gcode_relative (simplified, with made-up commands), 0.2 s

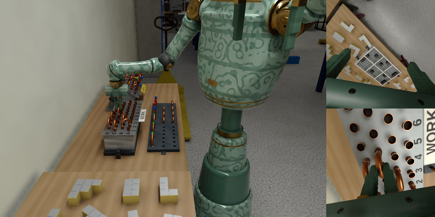R 420 -405 167, 0 0 -100, -84 54 0, 12. L 414 414 636, 0 0 -100, -1 100 0, 110. Base. Camera 848 739 727, -47 -77 -43, -85 53 -2

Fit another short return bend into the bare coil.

T1 G91 G1 X0.7 Y-0.1 Z-7.3 A0.0 B0.0 C0.0 S0.0
